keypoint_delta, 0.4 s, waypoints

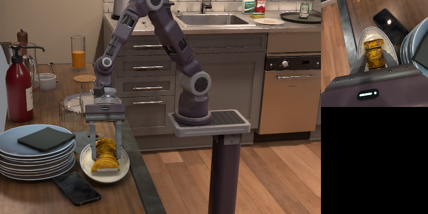R -136 662 1379, 7 87 -48, -99 0 -15, 58. Camera 1656, 1 35 94, 100 -3 0

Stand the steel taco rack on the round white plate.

R502451502490500498510499501
